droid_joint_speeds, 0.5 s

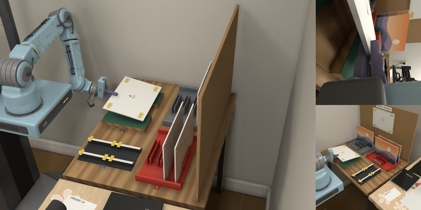R joints -92 77 -24 131 91 -74 -37, 365 286 84, 98 0 -17, 17 0 98, 4. Torso joints 580. Base. Camera 1090 -1111 1181, -27 75 -60, 95 31 -4

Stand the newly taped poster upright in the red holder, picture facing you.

[0.53, -0.87, 0.03, 0.36, -0.95, 0.51, -0.48, 1.00, 0.000, 0.000, 0.000, 0.000]
